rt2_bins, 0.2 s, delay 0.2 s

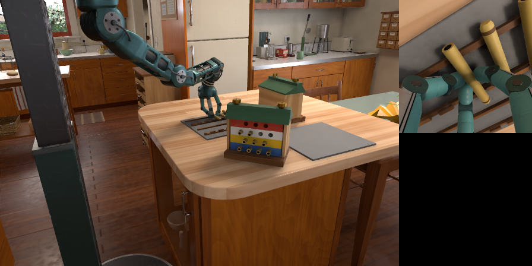R 562 241 938, 13 -18 -98, 56 -80 22, 8, tips 0 -9 149, 18 10 154, -7 4 148. Base. Camera -23 -971 1377, 36 86 -37, 92 -40 -3

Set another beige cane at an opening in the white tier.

0 128 128 131 128 128 128 255 128 128 128 125 126 126 128 128 128 128 128 128
